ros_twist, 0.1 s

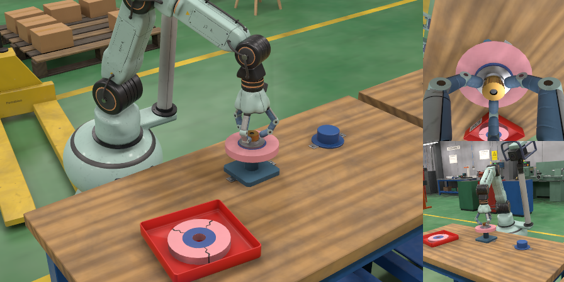R 417 176 962, 0 0 -100, 100 3 0, 41, tips 0 -28 133, 25 14 132, -25 14 133. Base. Camera 1614 -777 1786, -72 49 -48, 57 82 -2

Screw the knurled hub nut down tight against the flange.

twist: {linear: {x: 0.000, y: 0.000, z: 0.000}, angular: {x: 0.00, y: 0.00, z: 0.00}}
gripper: {position: 0.040}
thumb: {thumb_x: 0.000, thumb_y: 0.022, thumb_z: 0.004}
index: {index_x: -0.021, index_y: -0.011, index_z: 0.000}
middle: {middle_x: 0.013, middle_y: -0.015, middle_z: -0.004}
cmd_vel: {linear: {x: 0.000, y: 0.000}, angular: {z: 0.00}}
